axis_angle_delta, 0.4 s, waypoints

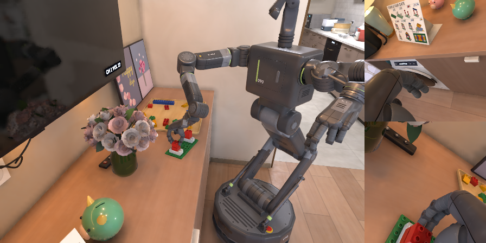R 502 -150 69, 1 -2 -100, 50 -87 2, 25, tips 16 26 124, 23 67 125, 7 66 125, -10 43 56, -22 42 51. L 360 420 327, 0 0 -100, -100 0 0, 77, tips 15 0 124, 24 -93 126, 6 -93 125, -10 -40 66, -21 -39 60. Base. Camera 983 671 692, -47 -75 -47, -84 54 0

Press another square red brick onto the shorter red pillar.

right position: -0.2 0.0 -1.2; rotation: -0.24 0.95 -0.22 0.4; gripper: 1.1; thumb: 0.2 3.3 -1.3; index: -0.2 -1.6 -0.5; middle: -0.2 -1.9 -0.8; ring: 0.0 -0.1 0.0; little: 0.1 0.0 0.0
left position: -0.1 0.0 0.0; gripper: 7.7; thumb: 0.0 0.0 0.0; index: 0.0 -0.1 0.0; middle: 0.0 0.0 0.0; ring: 0.0 0.0 -0.1; little: 0.0 0.0 0.0
base: 0.0 0.0 0.0
